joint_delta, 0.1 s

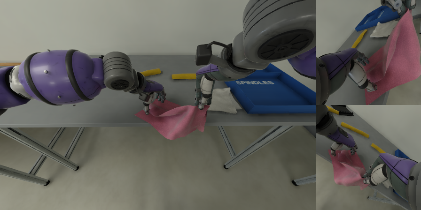R joints 137 53 -87 134 79 -89 80, 427 -125 1003, -14 0 -99, 99 3 -14, 0, tips 15 35 126, 22 48 125, 4 48 126, -13 47 122. L joints 116 39 -88 116 61 -61 43, 506 12 907, 2 -2 -100, -77 64 -2, 72, tips 15 -3 124, 21 -90 126, 4 -90 125, -12 -91 121. Torso joints 358. Base. Head 0 46. Camera 187 0 1238, 70 0 -72, 0 -100 0

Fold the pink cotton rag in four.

R500500500500500500500501t502514496i499495498m501496498r500501500 L471520499524435532525499t500500500i500500500m500500500r500500500 B500500500 E500499
